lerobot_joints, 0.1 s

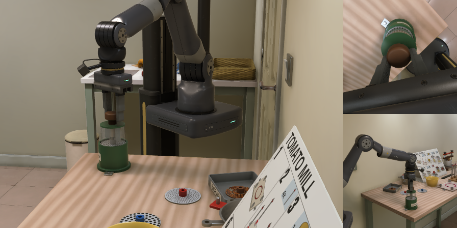R joints 69 43 63 0 73 -167, 259 -506 152, 0 0 -100, -99 -14 0, 39. Torso joints 539. Camera 1267 -1151 477, -74 62 -26, 65 76 0
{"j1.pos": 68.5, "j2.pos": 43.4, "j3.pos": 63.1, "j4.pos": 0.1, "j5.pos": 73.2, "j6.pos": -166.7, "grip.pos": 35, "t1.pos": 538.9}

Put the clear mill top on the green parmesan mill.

{"j1.pos": 68.6, "j2.pos": 43.7, "j3.pos": 63.7, "j4.pos": 0.1, "j5.pos": 72.2, "j6.pos": -166.7, "grip.pos": 0, "t1.pos": 539.0}
